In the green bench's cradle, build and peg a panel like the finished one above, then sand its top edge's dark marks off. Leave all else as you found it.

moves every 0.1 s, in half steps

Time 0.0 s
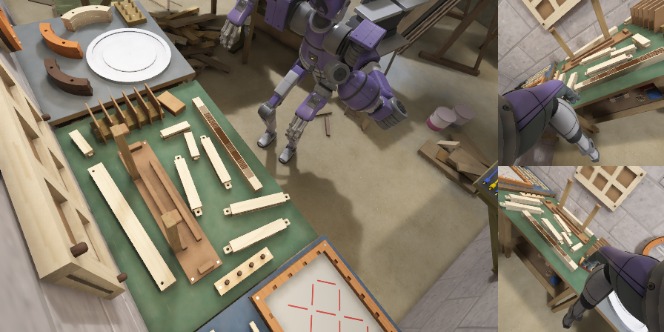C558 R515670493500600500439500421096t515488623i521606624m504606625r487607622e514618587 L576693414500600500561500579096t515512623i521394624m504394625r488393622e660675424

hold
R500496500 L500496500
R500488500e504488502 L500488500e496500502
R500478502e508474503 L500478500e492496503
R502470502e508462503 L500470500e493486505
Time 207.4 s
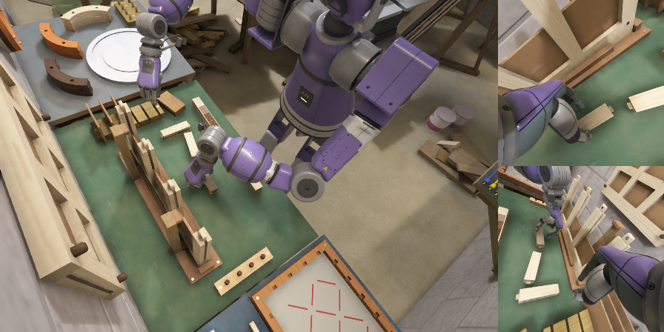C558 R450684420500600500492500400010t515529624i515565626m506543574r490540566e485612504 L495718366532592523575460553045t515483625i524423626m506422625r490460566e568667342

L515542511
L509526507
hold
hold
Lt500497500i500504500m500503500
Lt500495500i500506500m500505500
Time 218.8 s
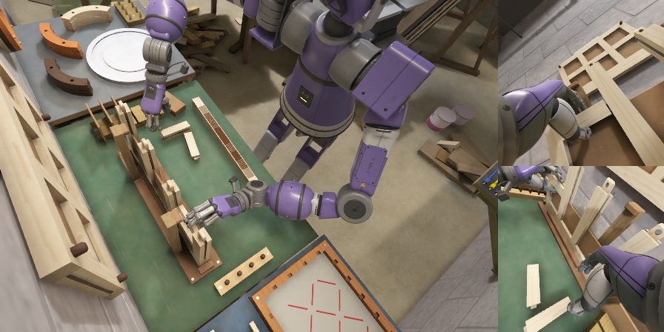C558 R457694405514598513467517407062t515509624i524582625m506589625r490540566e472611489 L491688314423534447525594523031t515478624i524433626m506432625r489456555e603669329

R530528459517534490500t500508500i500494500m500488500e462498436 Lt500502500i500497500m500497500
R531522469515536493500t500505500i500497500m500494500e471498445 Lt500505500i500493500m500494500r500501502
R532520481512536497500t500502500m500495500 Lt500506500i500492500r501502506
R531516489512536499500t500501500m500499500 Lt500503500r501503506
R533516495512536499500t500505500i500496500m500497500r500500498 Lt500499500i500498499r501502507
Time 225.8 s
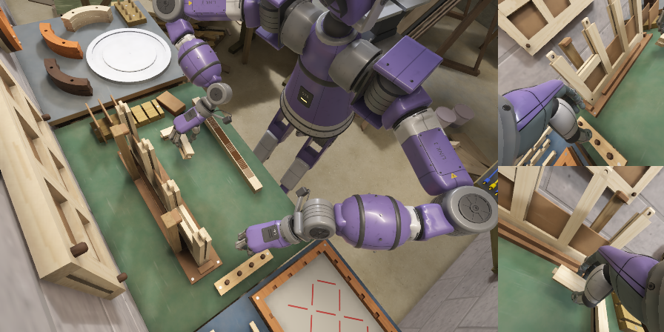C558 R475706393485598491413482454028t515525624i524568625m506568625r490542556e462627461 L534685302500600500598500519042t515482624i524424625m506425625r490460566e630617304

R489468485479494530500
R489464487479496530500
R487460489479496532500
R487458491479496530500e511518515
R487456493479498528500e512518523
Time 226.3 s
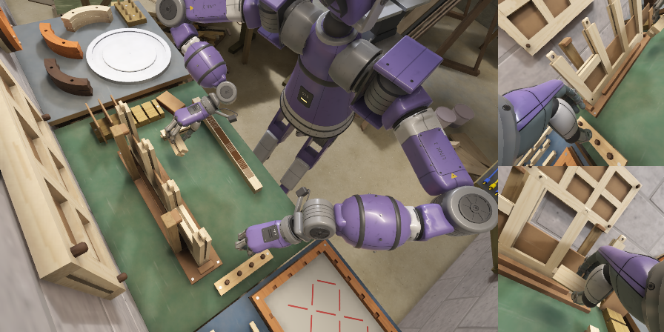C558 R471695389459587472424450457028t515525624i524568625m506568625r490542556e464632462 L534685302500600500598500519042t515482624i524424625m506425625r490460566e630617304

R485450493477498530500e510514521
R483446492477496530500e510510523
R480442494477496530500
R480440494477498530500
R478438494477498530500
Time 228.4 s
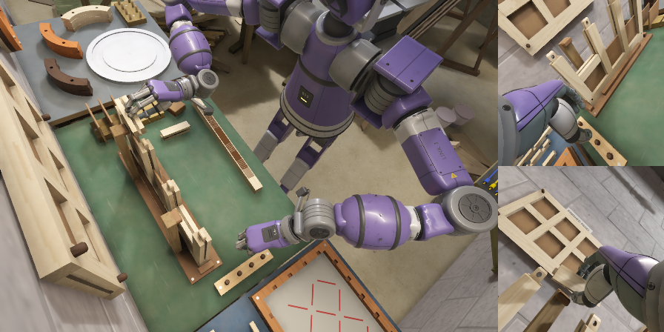C558 R448653375423545454470412463028t515525624i524568625m506568625r490542556e464623470 L534685302500600500598500519042t515482624i524424625m506425625r490460566e630616304

R500532500495500506500
R500524500493498507500
R502516498495498510500
R507508495495498510500
hold
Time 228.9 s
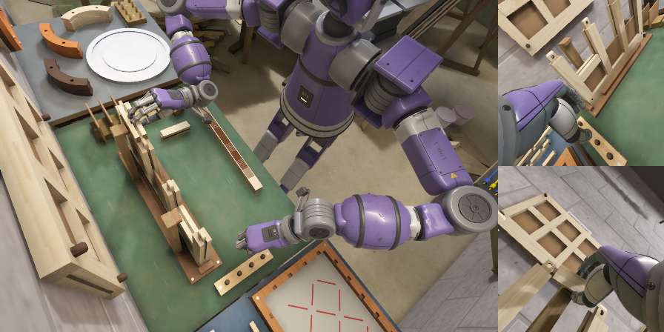C558 R448658374421537452477409467028t515525624i524568625m506568625r490542556e464628467 L534685302500600500598500519042t515482624i524424625m506425625r490460566e630617304

R502500498498498500500
R500504500492500495500
R498508502487500491500
R498510502485500489500
R498510502485500489500
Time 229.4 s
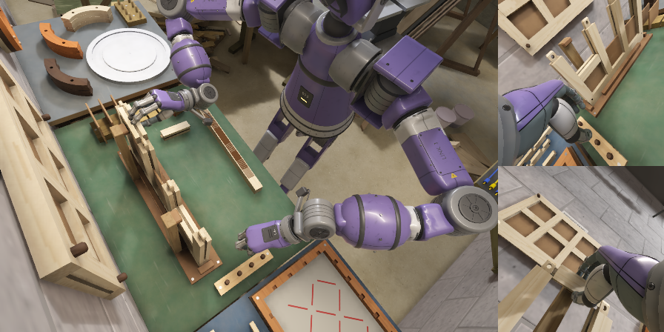C558 R448660374423537448473407474028t515525624i524568625m506568625r490542556e464630466 L534685302500600500598500519042t515482624i524424625m506425625r490460566e630617304

R500508502491500493500
R500502500
hold
hold
hold
R500502502498500502500
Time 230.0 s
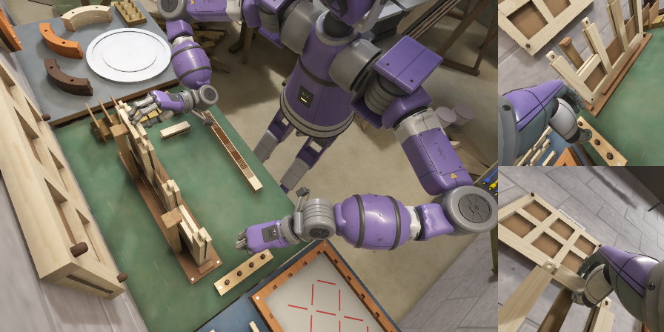C558 R448661374424537446470407478028t515525624i524568625m506568625r490542556e464631466 L534685302500600500598500519042t515482624i524424625m506425625r490460566e630617304

R498506502498500504500
R498518502
R500526502500500502500
R500520500
Re497498492
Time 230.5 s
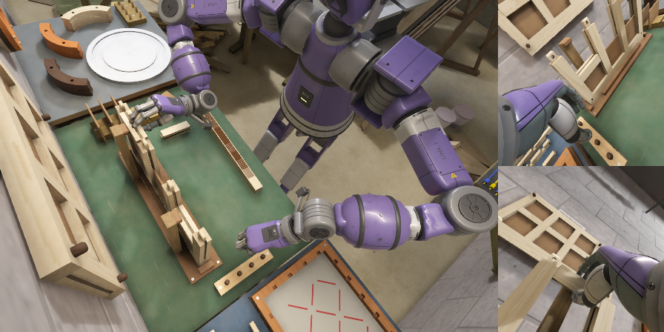C558 R448665375423535446472406479028t515525624i524568625m506568625r490542556e465633465 L534685302500600500598500519042t515482624i524424625m506425625r490460566e630617304

hold
Rt501515497i499491498m500491497r500501500
R500504500
R500526500
R500552500
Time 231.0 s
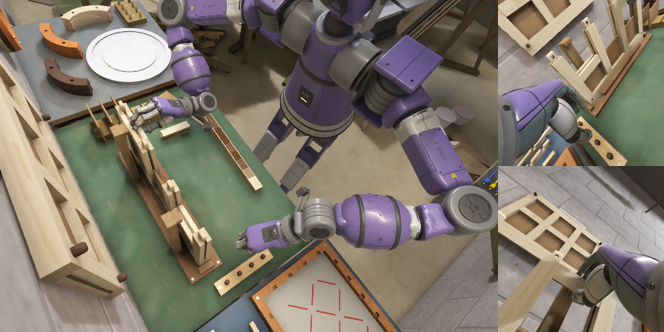C558 R448668375423535446472406479028t515525624i524567625m506568625r490543556e465634463 L534685302500600500598500519042t515482624i524424625m506425625r490460566e630616304

R500568500
R500572500
R500568500e508532475
R500556500e508526477
R500532500e505514486
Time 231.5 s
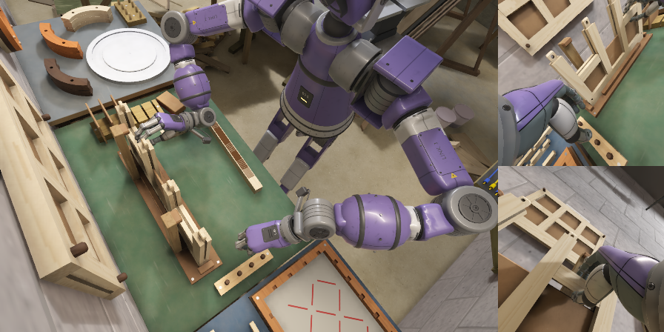C558 R448685375423535446472406479028t515525624i524567625m506568625r490543556e467642457 L534685302500600500598500519042t515482624i524424625m506425625r490460566e630617304

R500512500
hold
hold
R500506500
R500516500
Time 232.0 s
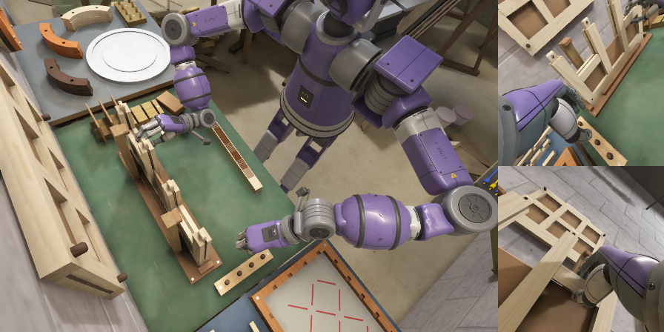C558 R448686375423535446472406479028t515525624i524567625m506568625r490543556e467643456 L534685302500600500598500519042t515482624i524424625m506425625r490460566e630616304

R500522500
R500520500
hold
R502508500
hold
hold
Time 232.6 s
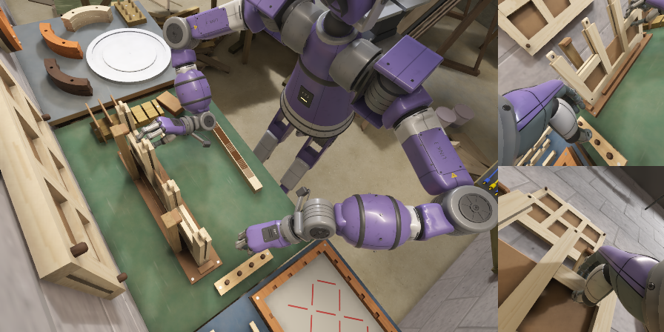C558 R448689375423534446473406480028t515526624i524569626m506569625r490543556e468646455 L534685302500600500598500519042t515482624i524424625m506425625r490460566e630616304

R500502498 L480492516498494502500t500501500i500499500m500499500
R500498498t501510498i499492498m500492498 L461482534496490504500
Rt500504499i500497499m500497499 L443470547493486507500
R500498500t500499500i500501500m500501500 L437462552491482509500e441506486
Ri500502500m500502500 L433452552489480509500
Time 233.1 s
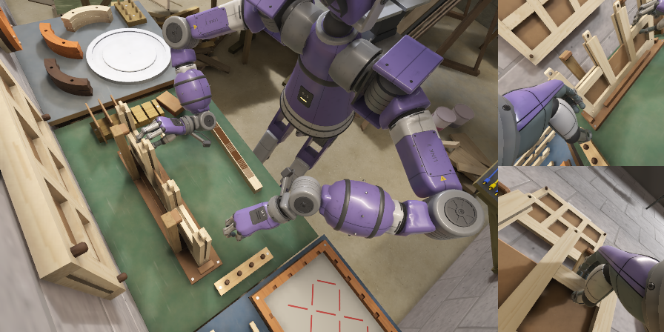C558 R448689375423535446472406479030t515525624i524569625m506569625r490543556e468645456 L523679311495600495596506529043t515482624i524424625m506424625r490460566e621618302

Rt500499500i500502500m500503500 L429446546489482509500
Rt500498500i500503500m500503500 L428438539489482505500
Rt500494500i500505500m500506500r500499502 L431436530490482501500
Rm500504500r500499505 L427434525492484497500e393470504
Rm500502500r500497506 L426436523494484495500e393462510
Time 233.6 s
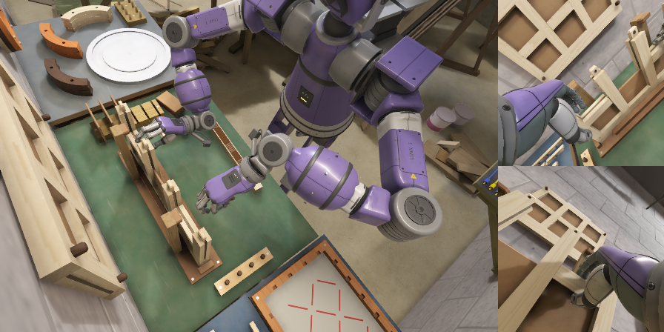C558 R448689375423535446472406479040t515520625i524574626m506575625r490542558e468645456 L504662320494599485589512543043t515483624i524424625m506424625r490460566e596616301

Rr500498506 L422440521499484494500
Rr500499505 L418450520505486494500
Rr500500504 L414462522513488495500
R502500502 L416482522518488496500
R521494516 L434504518518490500500
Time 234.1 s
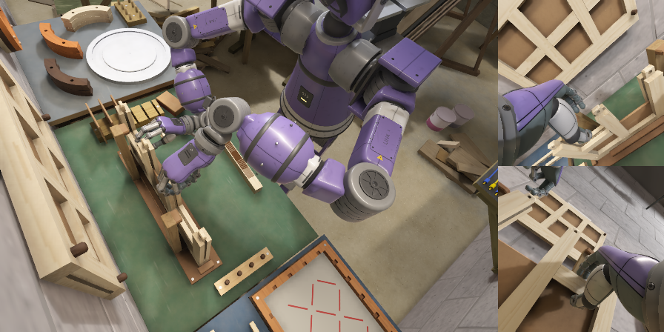C558 R448689375423535446472406479042t515518624i524575626m506575625r490540565e468645456 L482651326501600492583503555043t515483624i524424625m506424625r490460566e570610308

R541488532502498498500 L457518512514492501500
R548490541509496493500e506492547 L479516506
R540496540515492487500
R521508534522488484500
R505516529526486480500 L500502500500500500500
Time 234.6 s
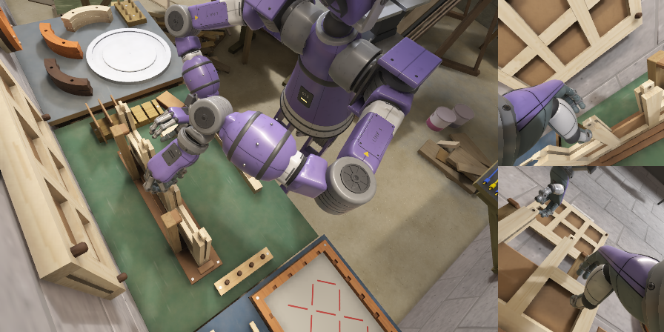C558 R458688384430547446466412468042t515518624i524575626m506575625r490540566e469641467 L476653328501600499581500558043t515483624i524424625m506424625r490460566e565612311

R498522524526486478500 L500502498
R494520520526488478500
R491516511526492476500
R490512503525494474500
R488504499523496472500 L500500500
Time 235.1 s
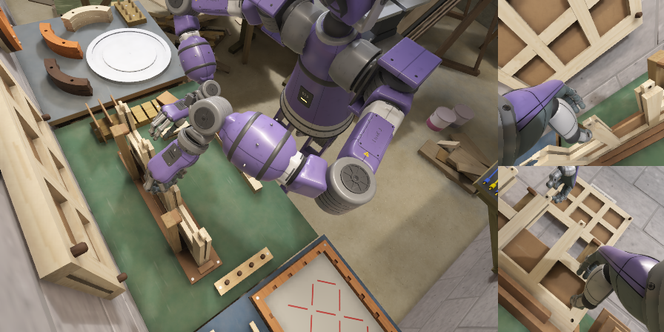C558 R457694388448572455453432444042t515518624i524575626m506575625r490540566e468630478 L476654328501600499581500558043t515483624i524424625m506424625r490460566e565612311

R486496503523498470500
R485488515525498470500
R485482527525494474500
R486480541526490476500
R483480551526486476500
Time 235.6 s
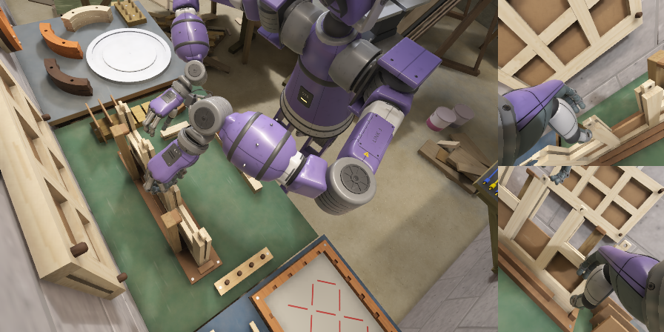C558 R454691394470591473442460429043t515518624i524575626m506575625r490540566e472618488 L476654328501600499581500558043t515483624i524424625m506424625r490460566e565612311

R484480559526484476500
R484482563524486476500
R486482563524486478500
R486482563524486480500
R488484559520488482500
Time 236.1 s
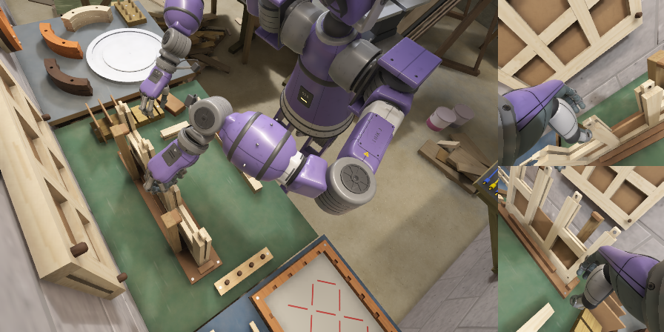C558 R450686412492599492447489416043t515518624i524575626m506575625r490540566e482609502 L476654328501600499581500558043t515483624i524424625m506424625r490460566e565612311

R491486553518490484500
R497492534511494489500
R501498512
hold
R500500500
hold
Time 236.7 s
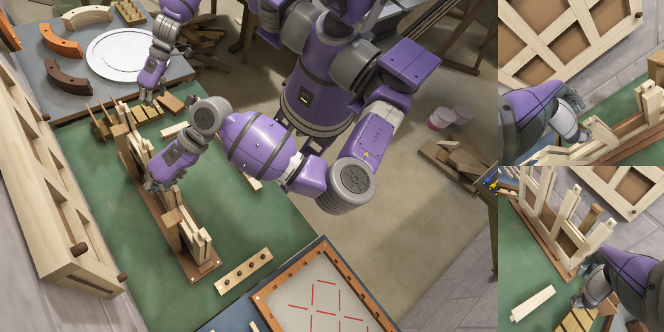C558 R449684420500600500451500413043t515518624i524575626m506575625r490540566e485606505 L476654328501600499581500558043t515483624i524424625m506424625r490460566e565612311

hold
L500518500e502502500
L500542500e502514500
L500552498
L502552498
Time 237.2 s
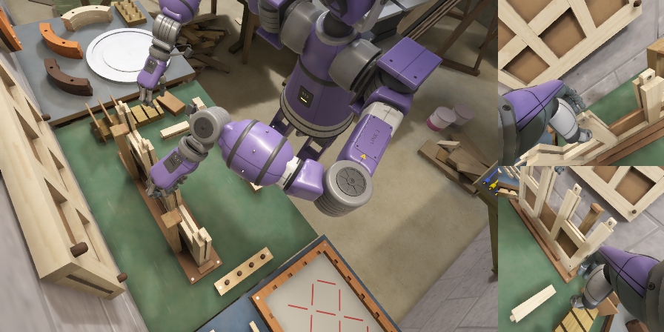C558 R450684420500600500451500413043t515518624i524575626m506575625r490540566e485606505 L476662328501600499581500558043t515483624i524424625m506424625r490460566e565615311

L500530500
L500514500
hold
Lt500498500i500501500m500501500
Lt500495500i500504500m500504500
Lt500495500
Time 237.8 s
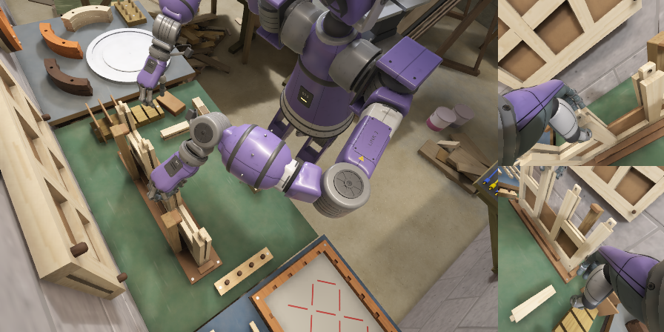C558 R450684420500600500451500413043t515518624i524575626m506575625r490540566e485606505 L476665328501600499581500558039t515480624i524426625m506426625r490460566e565617311

Lt500495500i500504500m500504500
Lt500496500i500504500m500504500
Lt500496500i500504500m500504500
Lt500496500i500504500m500504500
Lt500501500i500504500m500504500
Lt500498499i499500500m500501500
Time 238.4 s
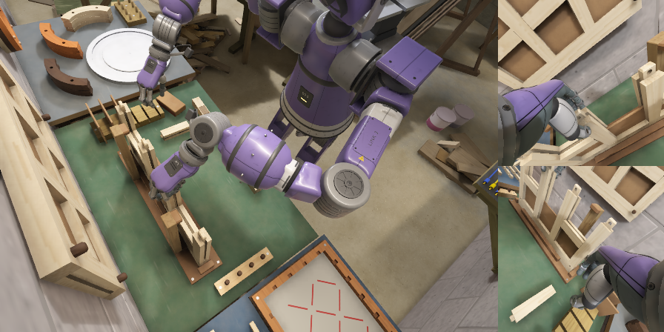C558 R450684420500600500451500413043t515518624i524575626m506575625r490540566e485606505 L476665328501600499581500558030t515477625i524432625m506432625r490460566e565617311

Lt501489498i499503500m500503499r500500499
Lt502480495i499505499m500505498r500500497
Lt502478494i499508498m500508497
Lt502481494i499509497m500509496r500500497
L502502498502500500500t502481494i499511497m500511496r500500497
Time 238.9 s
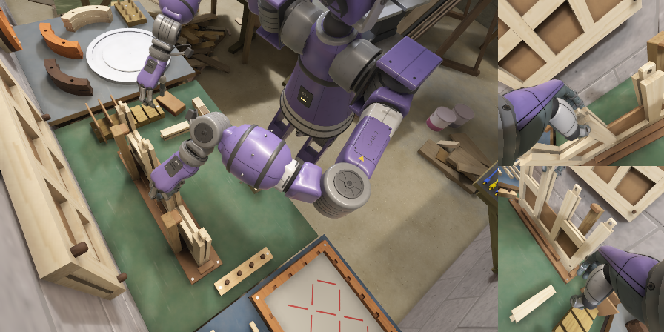C558 R450684420500600500451500413043t515518624i524575626m506575625r490540566e485606505 L476665328501600499581500558027t515473624i524431625m506431625r490459562e565617311

L507502495502500502500
L507506495502500502500i499510498r500500497
L504512498
L502508500m499510497r500499497
L500504500
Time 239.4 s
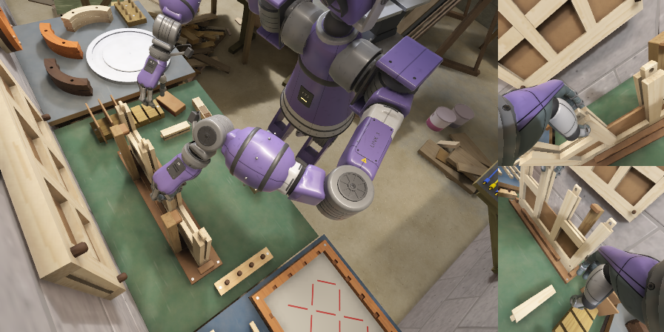C558 R450684420500600500451500413043t515518624i524575626m506575625r490540566e485606505 L477665327499600500581501558026t515473624i524432625m507432625r490459558e567618310

L500502500
Lr500499498
hold
hold
R507518487504486498500t500498500i500502500m500502500 Lt501488497i499506498m500506498
R517538473510474499500 Lt500498500i500501500m500501500r500500501
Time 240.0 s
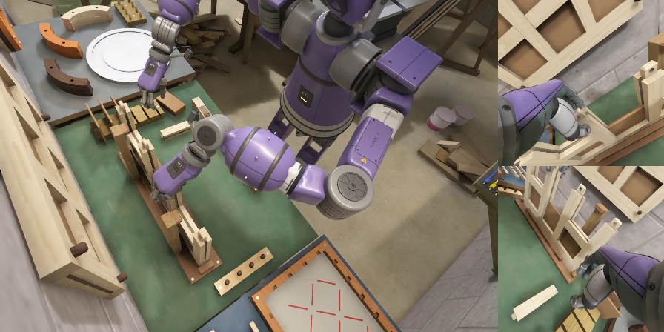C558 R451687418500600502457502410044t515517624i524576626m506576625r490540566e484607504 L477665327500600500581500558027t515474624i524432625m506432625r490458556e567618310

R521546464514468497500 Lt500501500i500499500m500499500
R523546464514468497500 Lt500501500i500498500m500498500
R526542462514466497500 Lt500501500i500498500m500498500
R525540464514466497500 Lt500502500i500497500m500497500
R525534466514466497500 Lt500507500i500494500m500494500r500501503
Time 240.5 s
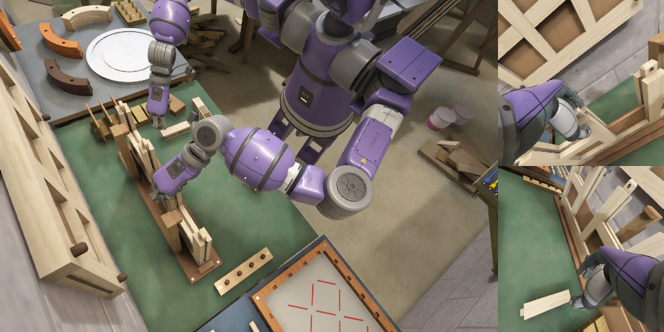C558 R457699409500599516487516402046t515516624i524577626m506577625r490540566e473614491 L477666327500600500581500558033t515477624i524428625m506428625r490458557e567618310

R527528472512468499500 Lr500501505
R528522479512466501500 Lr500501505
R525518488512466503500 Lr500501505
R520512498512466503500 Lr500501504
R520510506512466501500 L500496500r500501503
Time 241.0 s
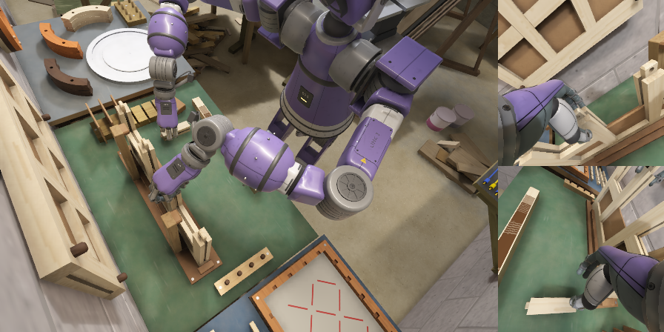C558 R464704406492596526517527405046t515516624i524577626m506577625r490540566e468619483 L477665327500600500581500558044t515483624i524424625m506424625r490460564e567618310

R517510512512466501500 L500470500r500500502
R514512517512464501500 L502442500
R512516523512464501500 L513428493500508500500e515458487
R510522527512466501500 L530432485500518500500e538460477
R504530526510472501500 L555456471500528500500e569480468
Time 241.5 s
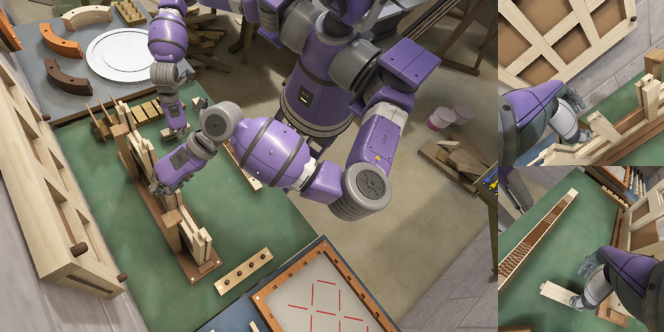C558 R466708412481593532546537419046t515516624i524577626m506577625r490540566e467621480 L482650325499600500586501551044t515483624i524424625m506424625r490460566e571610307

R498534522508480501500 L576482459500534500500e596498463
R499524514504488500500 L589504454502538500500e614508464
R499508506502496500500 L593512454502538500500
L592520456502538500500
L592530462502538498500
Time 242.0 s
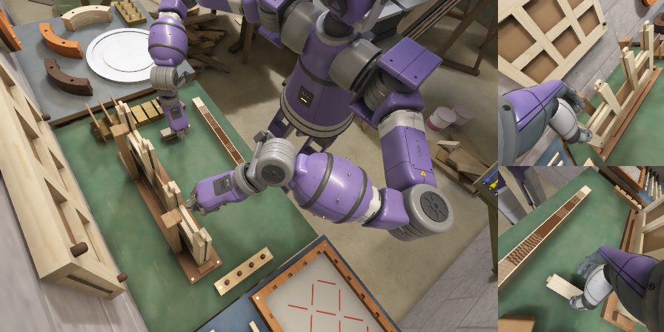C558 R466712414478592533552539424046t515516624i524577626m506577625r490540566e467622479 L506653314499600500598501518044t515483624i524424625m506424625r490460566e600612300

L588536464500540498500
L588542464500540500500
L586546464500538500500
L586548464498536498500
L573540471498530498500
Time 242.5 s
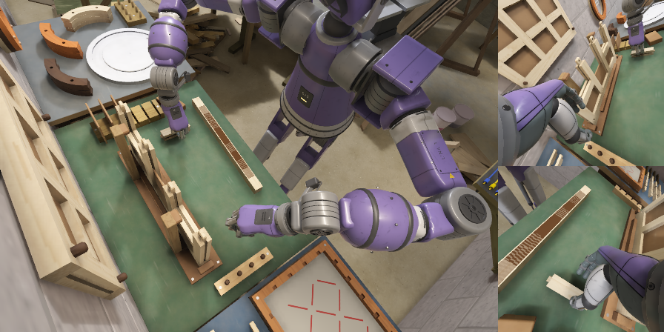C558 R466712414478592533551539424046t515516624i524577626m506577625r490540566e467622479 L529664304500600500599500484044t515483624i524424625m506424625r490460566e625616302

L552528479500522500500
L529516487500514500500
L509506495
hold
hold
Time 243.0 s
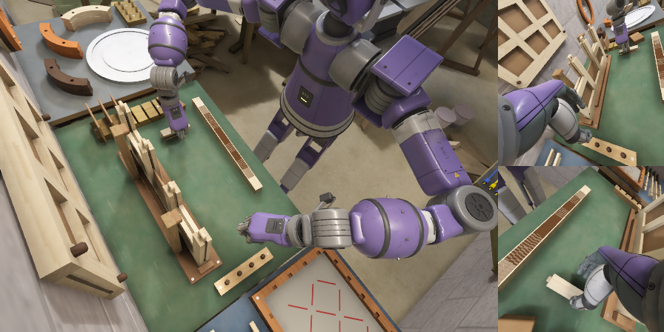C558 R466712414478592533551539424046t515516624i524577626m506577625r490540566e467622479 L534667302499600500597501475044t515483624i524424625m506424625r490460566e630617304

R495522508
R489544515
R488550517
R491544515
R495524510
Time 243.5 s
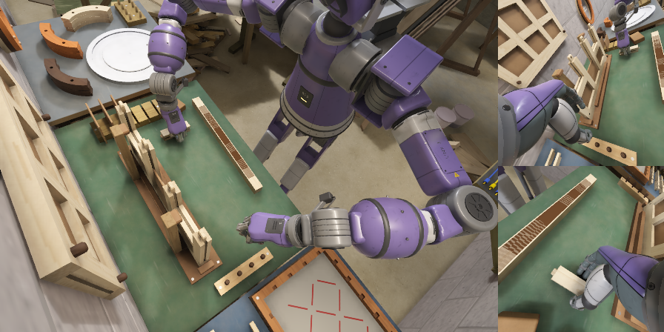C558 R463722418479592533551540424046t515516624i524577626m506577625r490540566e467625478 L534667302500600500597500475044t515483624i524424625m506424625r490460566e630617304

R498508504
hold
Rt500504500i500497500m500497500
Rt500506500i500495500m500495500
Ri500495500m500495500
Rt500505500i500495500m500495500
